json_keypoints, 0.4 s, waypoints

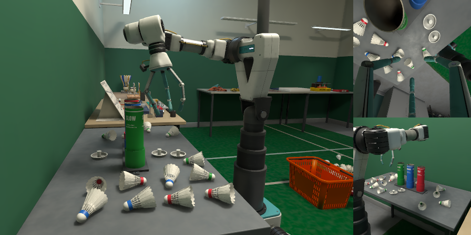R 480 146 238, -18 13 -97, -97 -19 16, 78, tips 0 -45 200, 40 23 199, -39 22 199. Base. Camera 699 935 374, -29 -94 -20, -96 29 2
{"arm": {"points": [502.6, 130.6, 355.5, 527.8, 155.0, 230.8, 433.1, 136.2, 246.2], "thumb": [0.0, -45.3, 199.7], "index": [39.6, 22.9, 199.3], "middle": [-38.8, 22.3, 199.3]}, "base": [0.0, 0.0, 0.000]}

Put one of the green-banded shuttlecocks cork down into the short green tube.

{"arm": {"points": [442.6, 223.6, 221.6, 434.4, 272.0, 101.6, 358.8, 213.6, 123.2], "thumb": [0.0, -45.4, 199.1], "index": [39.6, 22.4, 200.1], "middle": [-38.9, 22.3, 199.2]}, "base": [0.0, -0.2, 0.000]}
